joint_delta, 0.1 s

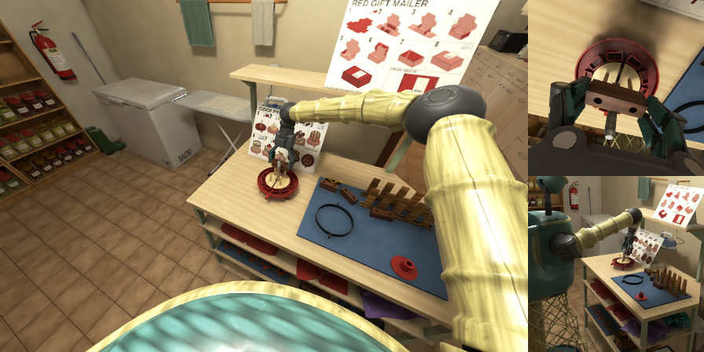R joints 107 0 56 68 134 74 62, 788 180 151, -24 3 -97, -15 -99 1, 87. Torso joints 709. Base. Camera 127 28 712, 68 25 -69, 34 -94 0

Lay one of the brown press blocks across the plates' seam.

R495499498500497495500490 B500500500
